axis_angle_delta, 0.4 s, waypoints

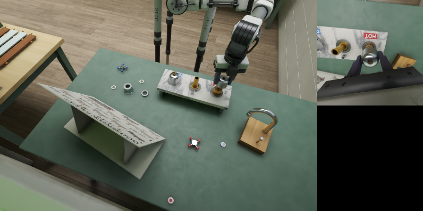R 582 304 156, 1 0 -100, -30 95 -1, 47. Base. Camera 1125 220 719, -51 -19 -84, -34 94 0

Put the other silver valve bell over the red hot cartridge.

position: 0.0 -0.1 -1.1; rotation: 0.85 -0.52 0.01 0.2; gripper: 3.7
base: 0.0 0.0 0.0
